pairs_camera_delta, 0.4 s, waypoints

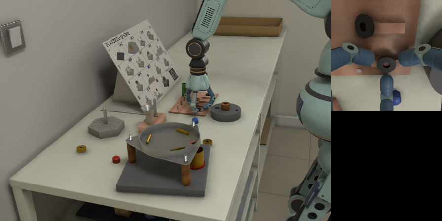R 128 -3 1523, 4 92 39, 63 28 -72, 33, tips 0 -25 132, 21 12 132, -22 12 133. Base. Camera 647, -5 -91 -41

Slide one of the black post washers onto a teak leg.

position x=+0 y=+1 z=+0 grip=-8 thumb thumb_x=+0 thumb_y=+2 thumb_z=+0 index index_x=-4 index_y=-2 index_z=+1 middle middle_x=+4 middle_y=-3 middle_z=+0 | base forward=+0 left=+0 turn_left=+0.0
